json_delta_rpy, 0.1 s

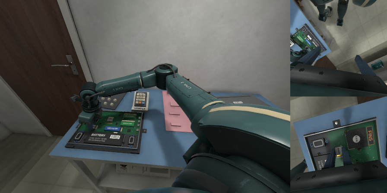R 525 -69 33, 17 19 -97, 71 -70 -1, 21. L 316 157 399, 0 0 -100, 0 100 0, 110. Base. Head -40 36. Camera 97 -56 450, 62 -52 -58, -64 -77 0

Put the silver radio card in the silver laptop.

{"right": {"rotation": {"roll": -0.1, "pitch": -0.2, "yaw": 0.0}, "grip": 0.32}}
